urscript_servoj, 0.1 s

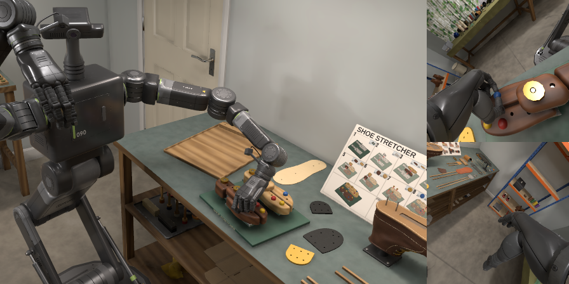R joints 128 48 -64 83 -94 115 -147, 420 -307 578, 0 0 -100, 100 0 0, 96, tips 15 -12 123, 21 106 124, 4 106 125, -13 107 122, -28 104 102. L joints 82 43 -96 57 130 -74 -93, 530 276 69, 0 -1 -100, 11 99 -1, 5, tips 18 -33 105, 19 -60 107, 7 -45 63, -10 -43 56, -22 -42 51. Torso joints 304. Base. Camera 1284 -775 1022, -58 67 -47, 73 68 6
servoj([2.2314, 0.8399, -1.1131, 1.4410, -1.6447, 2.0112, -2.5609]) # right
rq_move(0) # right
set_thumb([0.015, -0.012, 0.123]) # right
set_index([0.021, 0.106, 0.124]) # right
set_middle([0.004, 0.106, 0.125]) # right
set_ring([-0.013, 0.107, 0.122]) # right
set_little([-0.028, 0.104, 0.102]) # right
servoj([1.4307, 0.7526, -1.6749, 0.9922, 2.2674, -1.2847, -1.6229]) # left
rq_move(242) # left
set_thumb([0.018, -0.033, 0.105]) # left
set_index([0.019, -0.060, 0.107]) # left
set_middle([0.007, -0.045, 0.063]) # left
set_ring([-0.010, -0.043, 0.056]) # left
set_little([-0.022, -0.042, 0.051]) # left
set_torso([0.304])
set_base([0.000, 0.000, 0.0000])

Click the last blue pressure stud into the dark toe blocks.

servoj([2.2358, 0.8355, -1.1134, 1.4334, -1.6462, 2.0134, -2.5641]) # right
servoj([1.4493, 0.7534, -1.7167, 1.0061, 2.2786, -1.2658, -1.6201]) # left
rq_move(243) # left
set_thumb([0.018, -0.031, 0.105]) # left
set_index([0.018, -0.060, 0.107]) # left
set_ring([-0.011, -0.043, 0.056]) # left
set_little([-0.021, -0.041, 0.052]) # left
set_torso([0.303])
set_base([0.000, 0.000, -0.0003])
